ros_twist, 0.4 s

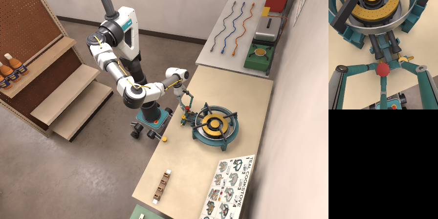R 468 -51 101, 33 -9 -94, -67 -72 -17, 25, tips 0 -20 199, 18 9 198, -14 9 197. Base. Camera 887 -695 1222, -41 41 -82, 83 54 -14

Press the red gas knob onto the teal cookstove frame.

twist: {linear: {x: -0.001, y: 0.002, z: 0.014}, angular: {x: 0.00, y: 0.00, z: 0.00}}
gripper: {position: 0.024}
thumb: {thumb_x: 0.000, thumb_y: 0.002, thumb_z: -0.003}
index: {index_x: -0.003, index_y: -0.001, index_z: -0.001}
middle: {middle_x: 0.003, middle_y: -0.003, middle_z: -0.003}
cmd_vel: {linear: {x: 0.000, y: 0.000}, angular: {z: 0.000}}
